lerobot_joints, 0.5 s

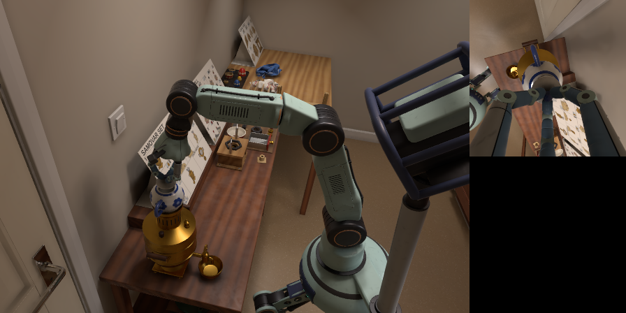R joints 12 6 69 4 81 55, 501 -91 401, 22 -2 -98, 38 -92 11, 8, tips 0 -12 142, 11 6 142, -10 5 142. Torso joints 144. Base. Camera 474 652 1039, -17 -78 -61, -98 17 6
{"j1.pos": 12.3, "j2.pos": 6.1, "j3.pos": 68.8, "j4.pos": 3.7, "j5.pos": 81.3, "j6.pos": 54.7, "grip.pos": 6, "thumb_x.pos": 0.0, "thumb_y.pos": -12.5, "thumb_z.pos": 142.3, "index_x.pos": 11.3, "index_y.pos": 5.9, "index_z.pos": 142.3, "middle_x.pos": -10.2, "middle_y.pos": 5.3, "middle_z.pos": 142.2, "t1.pos": 143.7, "forward.pos": 0.0, "left.pos": 0.0, "turn_left.pos": 0.0}

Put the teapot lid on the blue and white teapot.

{"j1.pos": 11.9, "j2.pos": 8.8, "j3.pos": 67.0, "j4.pos": 2.9, "j5.pos": 84.0, "j6.pos": 55.1, "grip.pos": 8, "thumb_x.pos": 0.0, "thumb_y.pos": 5.2, "thumb_z.pos": 131.3, "index_x.pos": -15.4, "index_y.pos": -8.0, "index_z.pos": 120.6, "middle_x.pos": 15.7, "middle_y.pos": -7.0, "middle_z.pos": 121.2, "t1.pos": 143.7, "forward.pos": -0.2, "left.pos": 0.0, "turn_left.pos": 0.0}
